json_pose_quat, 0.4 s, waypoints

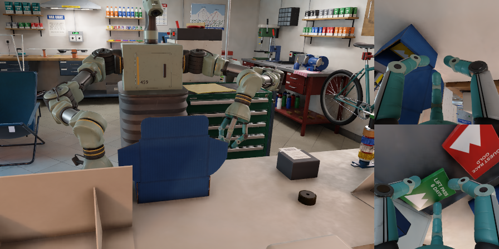R 623 -229 889, 1 7 -100, -28 96 6, 56, tips 0 -39 146, 26 16 144, -32 20 146. L 508 222 1003, 22 -37 -90, 9 93 -36, 30, tips 0 23 147, 20 -12 146, -20 -12 147. Base. Camera 1458 -171 1393, -92 23 -30, 23 97 2
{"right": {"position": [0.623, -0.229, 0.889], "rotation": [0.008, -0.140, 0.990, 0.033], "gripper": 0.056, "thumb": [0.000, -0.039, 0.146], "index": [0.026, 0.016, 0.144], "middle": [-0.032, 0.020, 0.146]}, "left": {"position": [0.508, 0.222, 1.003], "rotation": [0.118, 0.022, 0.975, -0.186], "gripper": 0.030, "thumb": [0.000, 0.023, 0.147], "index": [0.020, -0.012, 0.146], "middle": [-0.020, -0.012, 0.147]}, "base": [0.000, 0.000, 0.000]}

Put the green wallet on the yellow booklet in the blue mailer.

{"right": {"position": [0.537, -0.231, 0.963], "rotation": [0.008, 0.026, 0.999, 0.041], "gripper": 0.041, "thumb": [0.000, -0.025, 0.143], "index": [0.017, 0.010, 0.141], "middle": [-0.016, 0.009, 0.141]}, "left": {"position": [0.507, 0.221, 1.004], "rotation": [0.118, 0.022, 0.975, -0.185]}}
